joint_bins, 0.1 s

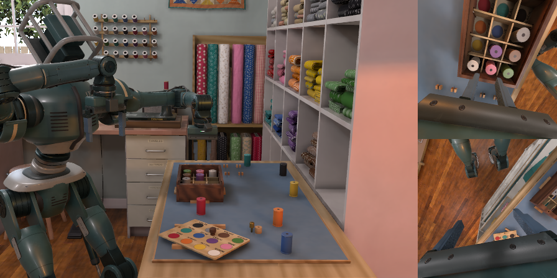R joints 114 24 -86 108 -65 96 -93, 350 -39 267, 0 0 -100, 0 100 0, 110. L joints 70 83 -67 117 -91 94 -14, 364 388 117, -1 1 -100, -74 -67 0, 36. Torso joints 320. Base. Camera 1464 -849 560, -64 74 -22, 75 66 1

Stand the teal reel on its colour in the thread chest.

128 128 128 128 128 128 128 255 126 135 129 120 129 126 111 83 128 128 128 128
